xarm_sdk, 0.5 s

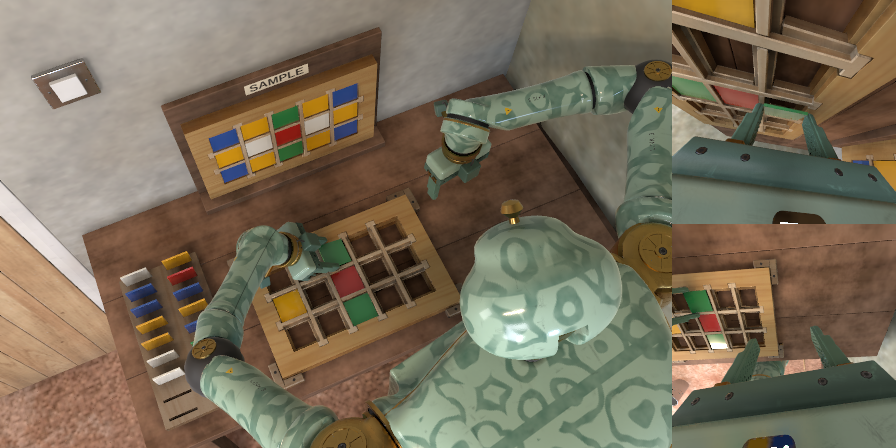R 395 -216 225, 0 1 -100, 0 -100 -1, 72. L 466 28 46, -10 -62 -78, 99 -16 0, 55. Base. Camera -21 288 1384, 36 -21 -91, -55 -84 -2
right.set_servo_cartesian([394.9, -216.3, 225.1, -179.7, -0.1, -0.1])
right.set_gripper_position(556)
left.set_servo_cartesian([465.9, 27.6, 46.4, -179.9, 38.6, 80.9])
left.set_gripper_position(424)
base.move(0.0, 0.0, 0.0)

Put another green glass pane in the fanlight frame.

right.set_servo_cartesian([394.8, -216.2, 225.1, -179.7, -0.2, -0.1])
left.set_servo_cartesian([464.9, 24.9, 40.2, -180.0, 38.5, 80.8])
left.set_gripper_position(502)
base.move(0.0, -0.1, 0.0)
